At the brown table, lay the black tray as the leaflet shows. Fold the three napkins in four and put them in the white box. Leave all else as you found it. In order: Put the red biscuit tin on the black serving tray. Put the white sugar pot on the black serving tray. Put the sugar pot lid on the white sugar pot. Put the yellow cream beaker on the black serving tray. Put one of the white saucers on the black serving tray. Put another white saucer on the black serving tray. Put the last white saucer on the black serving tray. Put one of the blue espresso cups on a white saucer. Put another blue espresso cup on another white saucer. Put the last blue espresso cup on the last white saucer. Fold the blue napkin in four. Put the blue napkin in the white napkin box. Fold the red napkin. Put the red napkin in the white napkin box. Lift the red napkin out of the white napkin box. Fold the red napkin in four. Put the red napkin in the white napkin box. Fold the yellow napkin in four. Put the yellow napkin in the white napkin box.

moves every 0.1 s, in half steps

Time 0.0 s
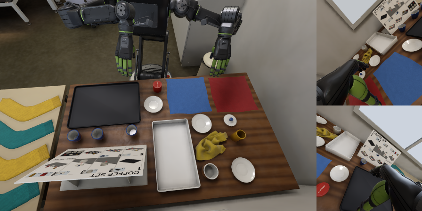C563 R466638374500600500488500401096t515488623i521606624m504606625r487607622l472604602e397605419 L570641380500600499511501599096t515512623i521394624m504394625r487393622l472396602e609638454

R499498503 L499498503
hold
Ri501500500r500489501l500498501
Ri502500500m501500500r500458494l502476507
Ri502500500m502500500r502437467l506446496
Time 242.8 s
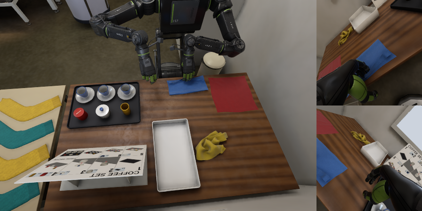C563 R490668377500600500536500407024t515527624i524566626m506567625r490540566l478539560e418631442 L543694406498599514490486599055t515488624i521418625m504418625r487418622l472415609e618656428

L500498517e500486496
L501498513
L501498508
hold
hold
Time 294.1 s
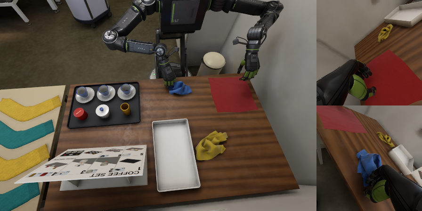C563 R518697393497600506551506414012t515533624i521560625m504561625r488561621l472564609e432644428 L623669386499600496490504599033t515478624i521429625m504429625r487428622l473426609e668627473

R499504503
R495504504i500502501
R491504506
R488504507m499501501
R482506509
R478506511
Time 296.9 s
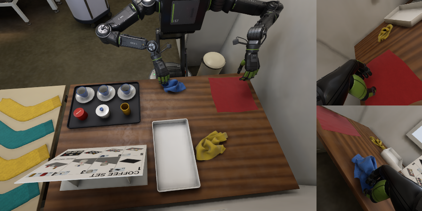C563 R511695395506599490549488413013t515533624i521561626m505561626r488561621l472564609e421644440 L623669386499600496490504599033t515478624i521429625m504429625r487428622l473426609e668627473

R509502494484502491500
R506504498491502495500
R503506501497500497500
R501508502
R498508501t500499501
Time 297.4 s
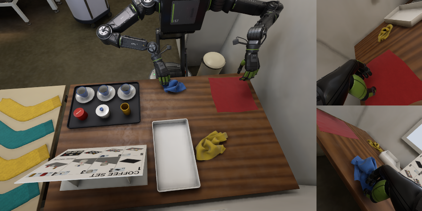C563 R512696394509598483548481414013t515534624i521561626m505561626r488561621l472564609e421647441 L623669386499600496490504599033t515478624i521429625m504429625r487428622l473426609e668627473

R498506501
Rt500496501i500502500m499502500r500502500l500502500
R499508498t500495501
R501506497t499492501i500504500m500504500r500504500l500504500
R501506497503502501500t500491500
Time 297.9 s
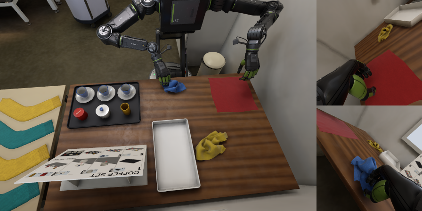C563 R512696394509598484548481414018t515532624i521564626m504564625r488565621l472567609e422647441 L623669386499600496490504599033t515478624i521429625m504429625r487428622l473426609e668627473

R500508496t500489500i500504500m500504500r500505500l500504500
R500506496503500501500t500489500i500503500m500503500l500503500
R501506497t500487501i500504500m500505500r500505500l500505500
R501506497501500502500t500488501i500503500
R499506498503500501500t500486501i500505500m500505500r500504500l500505500
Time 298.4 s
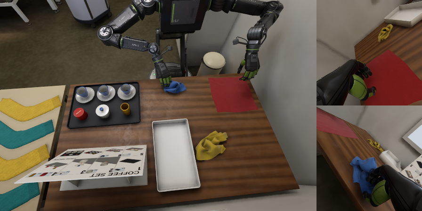C563 R513696392508599485548483414031t515524623i521570626m504570626r488571622l472573609e423647439 L623669386499600496489504599033t515478624i521429625m504429625r487428622l473426609e668627473

R499506498503500501500t500486501m500503500
R501506497t500485501i500505500m500504500r500504500l500504500
R501506497503500501500t500486501i500503500
R499506498t500485501i500504500m500504500r500505500l500504500
R499508498503500501500t501487501
